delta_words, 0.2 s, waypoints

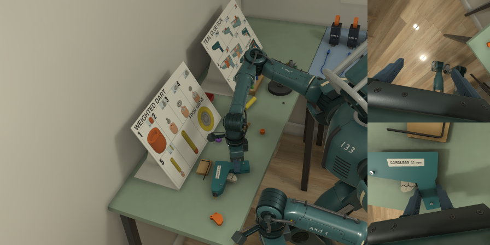R 66 1215 1142, 0 100 1, -4 -1 100, 35. L 113 1025 636, 0 100 0, -13 0 99, 110. Base. Camera 2068, -7 65 75, 99 10 0

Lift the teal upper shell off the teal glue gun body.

R up 14 tipaway 0 close 10 L right 0 B500500500
